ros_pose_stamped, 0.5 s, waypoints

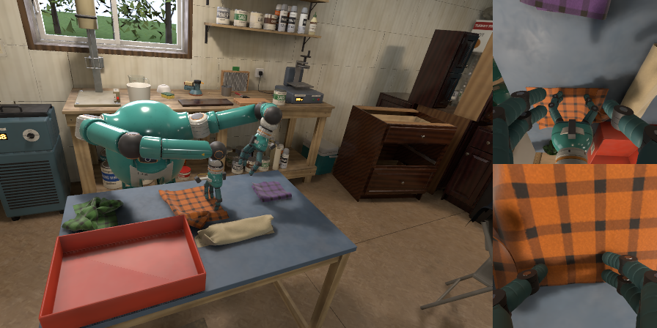R 449 203 17, -1 -1 -100, -100 -6 1, 64, tips 0 -41 145, 12 40 147, -12 40 147. L 447 345 164, 1 -37 -93, 100 2 0, 67, tips 0 43 146, 12 -41 147, -12 -41 147. Base. Camera 1330 -113 689, -79 40 -46, 40 91 11
right_pose: {position: {x: 0.4495, y: 0.2030, z: 0.0173}, orientation: {x: 0.728, y: -0.685, z: -0.001, w: 0.009}}
right_gripper: {position: 0.0637}
right_thumb: {thumb_x: 0.0000, thumb_y: -0.0411, thumb_z: 0.1454}
right_index: {index_x: 0.0115, index_y: 0.0399, index_z: 0.1466}
right_middle: {middle_x: -0.0115, middle_y: 0.0396, middle_z: 0.1466}
left_pose: {position: {x: 0.4475, y: 0.3445, z: 0.1638}, orientation: {x: 0.687, y: 0.702, z: -0.131, w: 0.134}}
left_gripper: {position: 0.0668}
left_thumb: {thumb_x: 0.0000, thumb_y: 0.0427, thumb_z: 0.1459}
left_index: {index_x: 0.0115, index_y: -0.0414, index_z: 0.1468}
left_middle: {middle_x: -0.0115, middle_y: -0.0411, middle_z: 0.1470}
base: {forward: 0.0000, left: 0.0000, turn_left: 0.000}

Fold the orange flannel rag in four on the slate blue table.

right_pose: {position: {x: 0.4495, y: 0.2030, z: 0.0153}, orientation: {x: 0.725, y: -0.688, z: -0.001, w: 0.009}}
right_gripper: {position: 0.0513}
right_thumb: {thumb_x: 0.0000, thumb_y: -0.0321, thumb_z: 0.1443}
right_index: {index_x: 0.0115, index_y: 0.0329, index_z: 0.1456}
right_middle: {middle_x: -0.0115, middle_y: 0.0329, middle_z: 0.1455}
left_pose: {position: {x: 0.4478, y: 0.3448, z: 0.1636}, orientation: {x: 0.687, y: 0.702, z: -0.132, w: 0.134}}
left_gripper: {position: 0.0669}
left_thumb: {thumb_x: 0.0000, thumb_y: 0.0430, thumb_z: 0.1459}
left_index: {index_x: 0.0115, index_y: -0.0417, index_z: 0.1468}
left_middle: {middle_x: -0.0115, middle_y: -0.0415, middle_z: 0.1470}
base: {forward: 0.0000, left: 0.0002, turn_left: 0.000}
